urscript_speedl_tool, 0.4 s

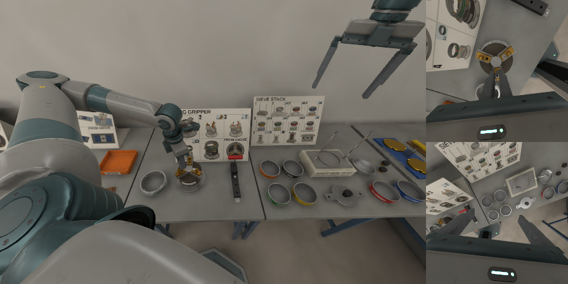R 404 209 435, 0 100 0, 87 0 -49, 128. L -138 528 366, 0 100 0, 52 0 -85, 12. Base. Camera 682, 0 72 69, 100 0 0

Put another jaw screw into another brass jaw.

speedl(in_tool([0.000, 0.000, 0.000, 0.00, 0.00, 0.00]), a=5) # right
rq_move(0) # right
speedl(in_tool([-0.001, 0.004, 0.023, 0.00, 0.00, 0.00]), a=5) # left
rq_move(255) # left
set_base([0.000, 0.000, 0.000])
